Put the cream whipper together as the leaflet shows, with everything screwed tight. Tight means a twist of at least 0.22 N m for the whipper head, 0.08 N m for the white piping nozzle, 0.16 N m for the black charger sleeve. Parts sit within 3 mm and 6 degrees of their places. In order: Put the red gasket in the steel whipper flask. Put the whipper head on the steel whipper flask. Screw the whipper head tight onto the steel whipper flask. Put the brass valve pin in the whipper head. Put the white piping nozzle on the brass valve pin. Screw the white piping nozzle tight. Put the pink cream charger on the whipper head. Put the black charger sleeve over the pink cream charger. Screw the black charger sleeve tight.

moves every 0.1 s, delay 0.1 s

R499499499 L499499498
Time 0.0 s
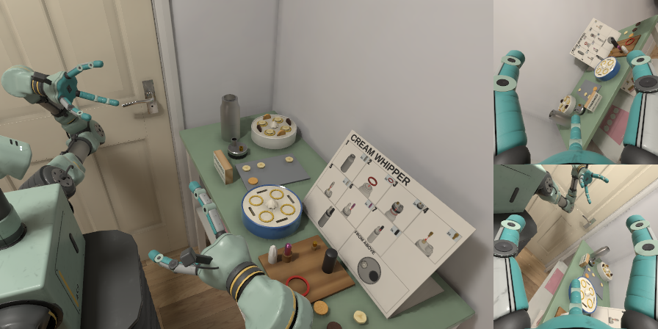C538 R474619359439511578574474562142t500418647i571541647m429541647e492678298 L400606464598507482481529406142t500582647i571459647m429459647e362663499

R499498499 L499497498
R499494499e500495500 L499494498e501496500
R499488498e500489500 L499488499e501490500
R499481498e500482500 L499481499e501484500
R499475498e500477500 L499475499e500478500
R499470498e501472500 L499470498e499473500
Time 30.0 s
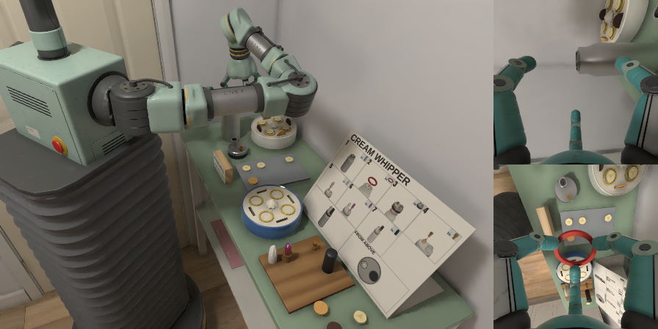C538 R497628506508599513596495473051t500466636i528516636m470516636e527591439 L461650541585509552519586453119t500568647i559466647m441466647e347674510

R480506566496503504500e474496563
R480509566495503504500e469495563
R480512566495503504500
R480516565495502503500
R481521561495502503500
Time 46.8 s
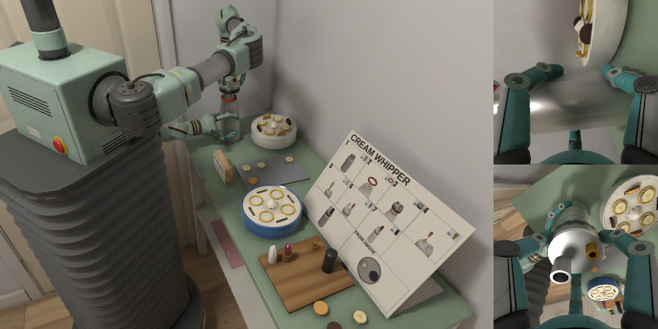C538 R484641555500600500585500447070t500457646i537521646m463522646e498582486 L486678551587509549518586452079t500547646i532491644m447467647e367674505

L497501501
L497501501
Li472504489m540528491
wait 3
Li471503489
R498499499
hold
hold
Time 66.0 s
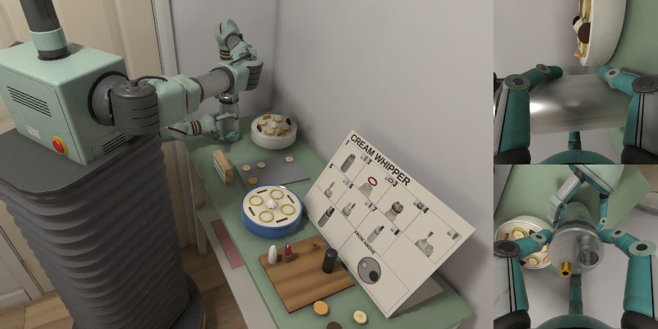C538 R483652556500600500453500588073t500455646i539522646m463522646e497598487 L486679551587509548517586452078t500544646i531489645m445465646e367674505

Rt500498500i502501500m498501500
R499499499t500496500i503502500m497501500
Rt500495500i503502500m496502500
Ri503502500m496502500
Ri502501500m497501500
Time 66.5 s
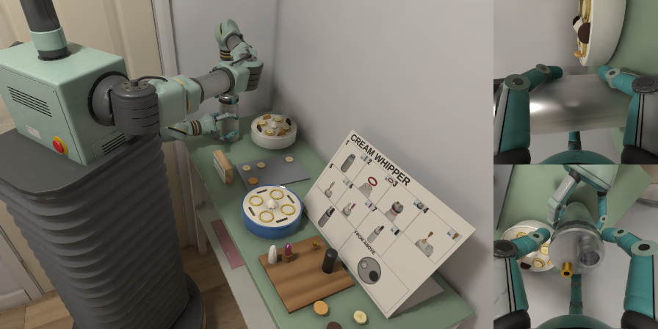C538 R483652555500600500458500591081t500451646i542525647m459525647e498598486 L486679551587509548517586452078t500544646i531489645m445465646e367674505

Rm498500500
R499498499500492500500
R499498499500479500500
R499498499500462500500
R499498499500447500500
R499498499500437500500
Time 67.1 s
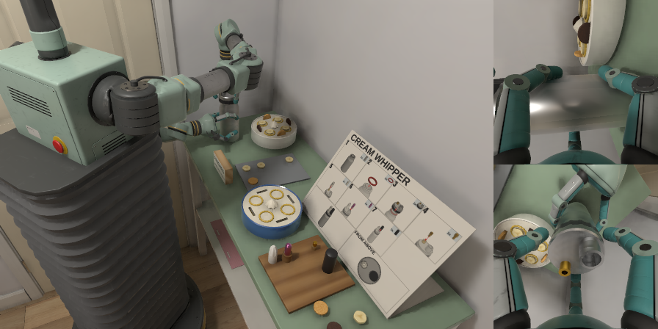C538 R483652555500600500441500581084t500450646i544525647m457525647e498597486 L486679551587509548517586452078t500544646i531489645m445465646e366674505

R499498499500432500500
R499499499500430500500
R499499499500429500500
R499498499500429500500
R499498499500429500500
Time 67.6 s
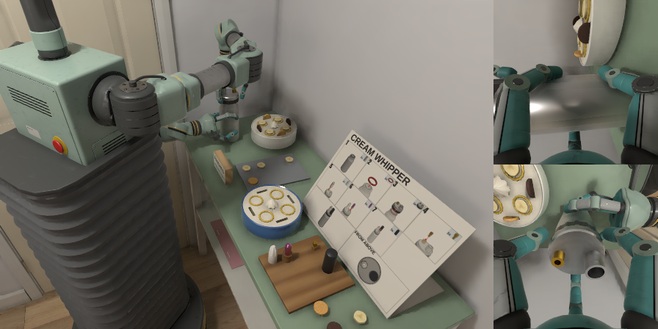C538 R483652555500600500400500498084t500450646i544525647m457525647e498592487 L486679551587509548517586452078t500544646i531489645m445465646e366674505

R499498499500429500500
R498499499500429500500
R498499499500429500500e497495502
R498499499500429500500
R499499499500429500500
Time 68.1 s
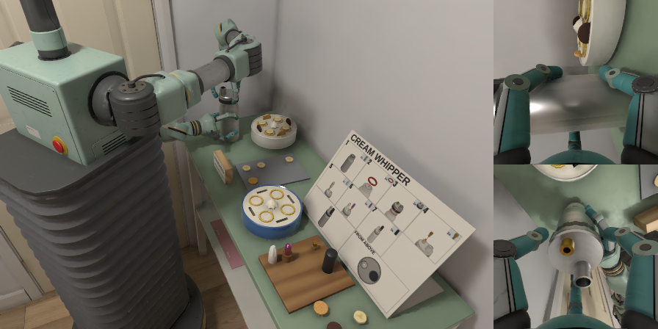C538 R483652555500600500450500414084t500450646i544525647m457525647e498588487 L486679551587509548517586452078t500544646i531489645m445465646e366674505

R499498499500429500500
R499498499500429500500
R499498499500429501500
R499499499500429501500 Lt499486497i471499488m546529491
R499498499500429500500
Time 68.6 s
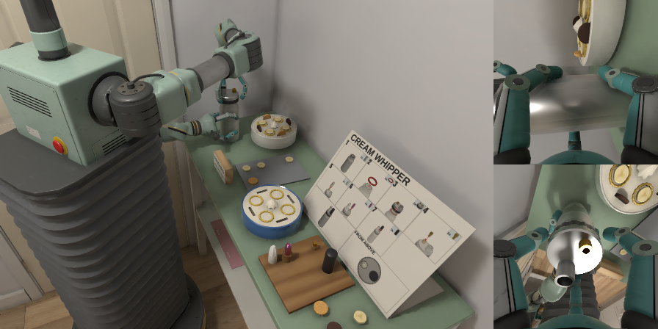C538 R483652555500600500548500412084t500450646i544525647m457525647e497584487 L486679551587509548517586452078t500544646i531489645m445465646e366674505

R498499499500429500500
R498499499500429500500
R499499499500433500500
R499498499500440500500
R499498499500451500500
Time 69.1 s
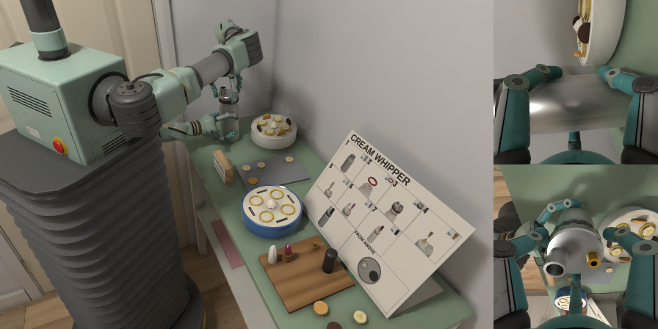C538 R483652555500600500600500495084t500450646i544525647m457525647e497582487 L486679551587509548517586452078t500544646i531489644m446465646e366674505

R498499499500464500500
R499499499500477500500t500505500i496497500m504497500
R499499499500487500500
R499498499500501500500t500505500i496497500m504498500
R499498499500518500500t500505500i496498500m504498500
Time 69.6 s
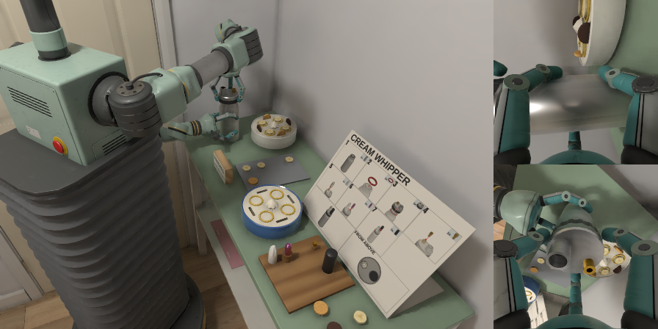C538 R483652555500600500589500545078t500453646i541524647m459523647e497580487 L486679551587509549517586452078t500544646i531489644m446465646e367674505

R499498499500537500500t500500501i495498500m504498500e499507502
R499499499500554500500t500501500i499500500m501500500
R499499499500565500500t500511498i486493497m513493497
R499500499500570500500t500524494i474485492m526485492
R499499499500571499500t500531491i465480486m534479486
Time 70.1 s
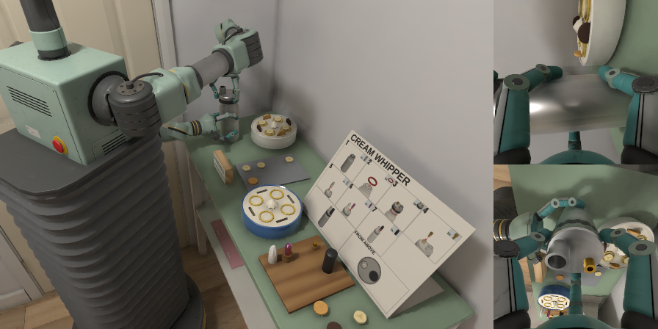C538 R483652555500600500600500494073t500454647i539522646m462522646e497582487 L486679551587509549517586452078t500544646i531489644m446465646e367674505

R499499499500571499500i467480486
R499499500500571499500t500529491m533481486
R499499500501572500500e500511501
R500498499500572499500
R500498499500572499500
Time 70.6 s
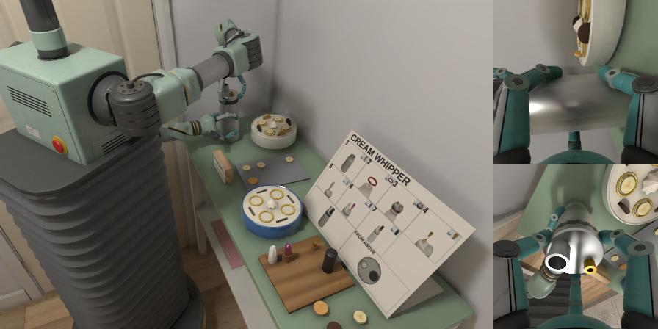C538 R482652555500600500547500412070t500456646i537522646m463521646e497585487 L486679551587509548517586452078t500544646i531489644m446465646e367674505

R500498499500571499500
R500499499500571499500
R500498499500571499500
R500498499500572500500t500527492i469479487e499512502
R500498499500572499500
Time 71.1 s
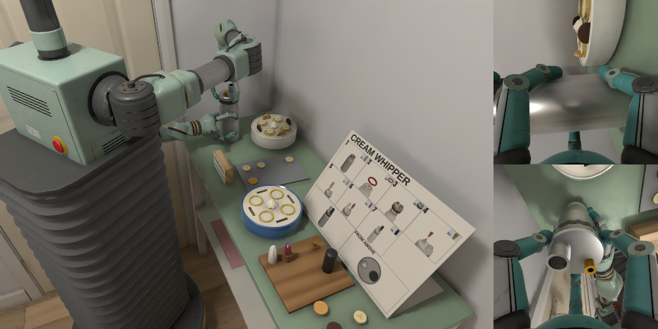C538 R482652555500600500449500414070t500456646i537522646m463521646e498588487 L486679551587509548517586452078t500544646i531489644m446465646e367674505

R500499499500572499500
R500499498500571499500
R500499498500571500500
R500498498500572500500m532480487
R500498498499572500500
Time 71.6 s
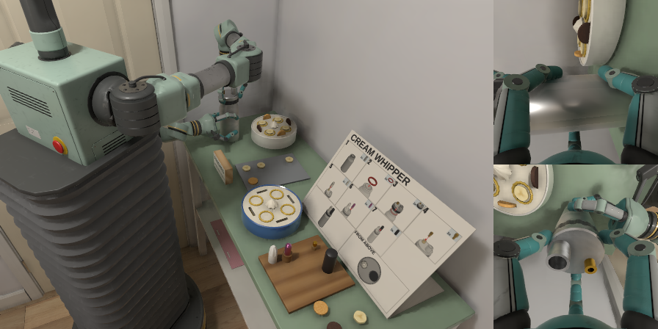C538 R482653556500600500400500500070t500456646i537522646m464522646e498593486 L486679551587509548517586452078t500543646i531489644m446464646e367674505

R500498498499568500500e495512504
R500498498499561500500
R500498498500549500500
R499498498500536500500
R499498498500523500500
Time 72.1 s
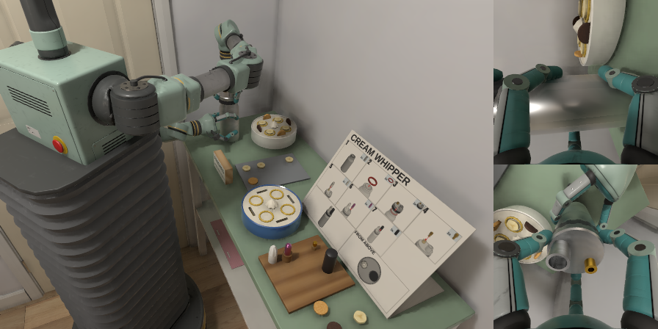C538 R483653556500600500441500581070t500456646i538522646m464522646e498597486 L486679551587509548517586452078t500543646i531489644m446464646e367673505

Ri468479486m531479486
hold
hold
R499498498499500500500
hold
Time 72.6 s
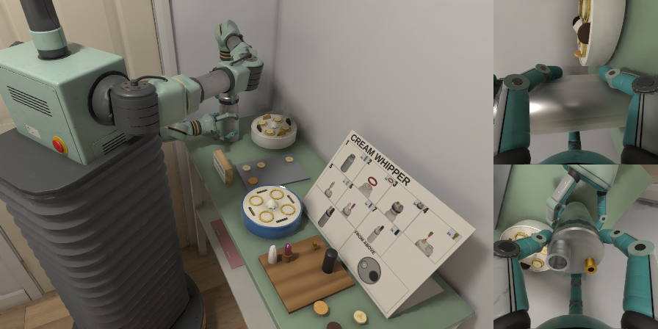C538 R483653555500600501458499591070t500456646i538521646m464522646e498598486 L486679551587509548517586452078t500543646i531489644m446464646e366674505

hold
R499498499500506500500m530479487 Lt499486497i471498489m545530491
R498498499500512500500
R498498498500516500500
R498498498500518500500
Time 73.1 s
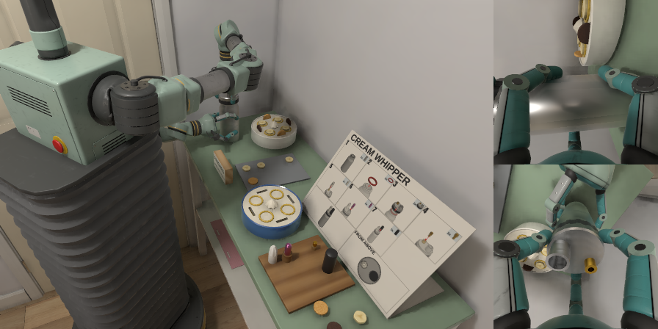C538 R483653556500600500465500594070t500456646i538521646m464521646e498598486 L486679551587509548517586452078t500543646i531489644m446465646e366674505

R499498498500518500500
R499498499500518500500
R499498499499518500500
R498498499499518500500
R498498498500518500500
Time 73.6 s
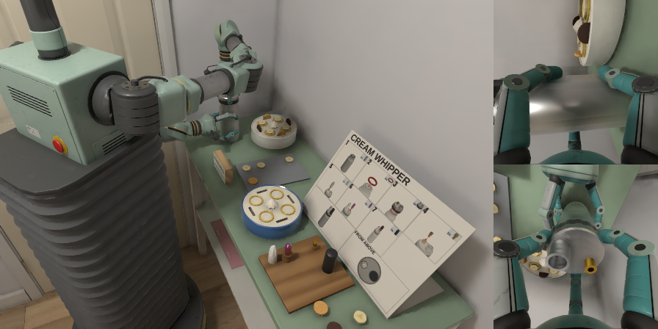C538 R483653556500600500490500600070t500456646i538521646m464521646e497600486 L486679551587509548517586452078t500543646i531489644m446465646e366674505

R498498498500517500500
R498498499500513500500t500528492i466480486m529477487
hold
R499499499500499500500 L499498500500500500500
Ri464482486m527475487
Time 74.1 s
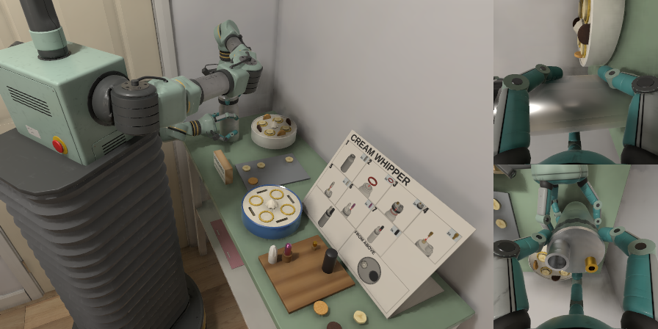C538 R483653555500600500508500600070t500456646i540519646m466522646e497600487 L486679551588509547517586452078t500543645i530489643m445464646e366673506

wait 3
R498498499t500523494i471484490m524482491
Rt500509499i489494498m509492498
R498497499t500499500i501500500m499500500
Rt500498500i502501500m498500500
Rt500497500i502501500m498501500
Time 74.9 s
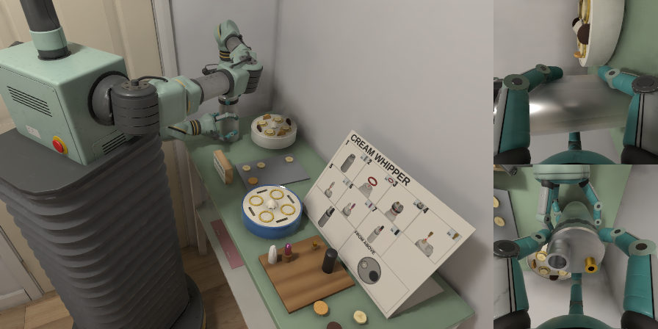C538 R483653555500600500505500600073t500454646i540521647m464523646e497600487 L486679551588510547516586452078t500543645i530489643m445465646e366673507

Rt500496500i503502500m497501500
Rt500495500i504503500m493503500 L499499499
Rt500498500i502503500
Rt500499500m496501500
hold
